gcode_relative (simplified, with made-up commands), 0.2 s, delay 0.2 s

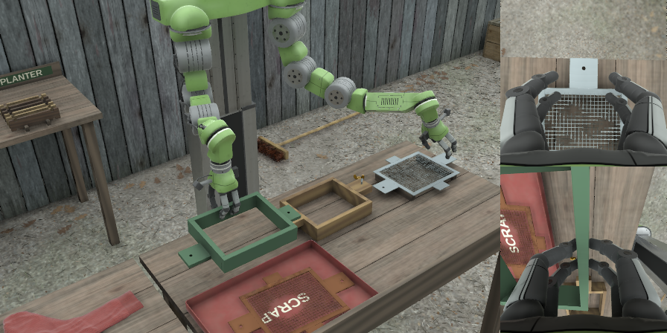R 498 -360 185, 0 0 -100, -100 0 0, 8, tips 19 -11 146, 18 13 146, -18 13 146, -18 -11 146. L 546 556 92, 1 48 -87, 100 -1 0, 75, tips 19 45 147, 18 -46 147, -18 -45 147, -18 45 147. Base. Camera 1670 -1000 1150, -72 45 -52, 56 83 -5

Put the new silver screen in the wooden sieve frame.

T1 G91 G1 X0.1 Y0.3 Z0.0 A0.0 B0.0 C0.0 S0.0
T2 G91 G1 X0.6 Y9.3 Z-17.3 A0.0 B0.0 C0.0 S75.2
